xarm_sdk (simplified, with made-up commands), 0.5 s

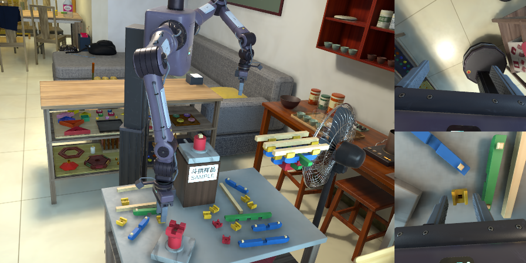R 161 -551 33, 0 0 -100, -50 87 0, 44. L 398 331 290, 0 0 -100, 0 -100 0, 110. Base. Camera 357 -1580 854, -8 91 -41, 99 14 10
right.set_servo_cartesian([161.4, -550.7, 33.3, -179.8, 0.2, -150.1])
right.set_gripper_position(340)
left.set_servo_cartesian([398.1, 331.1, 289.8, 180.0, 0.1, 0.0])
left.set_gripper_position(850)
base.move(0.0, 0.0, 0.0)

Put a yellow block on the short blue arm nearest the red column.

right.set_servo_cartesian([161.4, -550.3, 16.9, -180.0, 0.1, -150.0])
right.set_gripper_position(0)
left.set_servo_cartesian([397.7, 331.4, 289.7, 180.0, 0.1, 0.0])
base.move(0.1, -0.2, 0.0)
